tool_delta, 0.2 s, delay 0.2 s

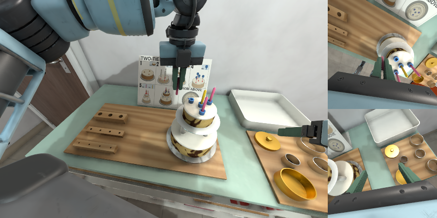R 368 247 155, 20 80 57, 94 1 -35, 88. L 45 185 312, 0 100 0, 100 0 6, 7. Base. Head 20 43. Camera 473, 0 68 73, 100 0 0

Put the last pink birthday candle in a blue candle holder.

R500500500500500500500 L494553505499500500499 B500500500 E500500
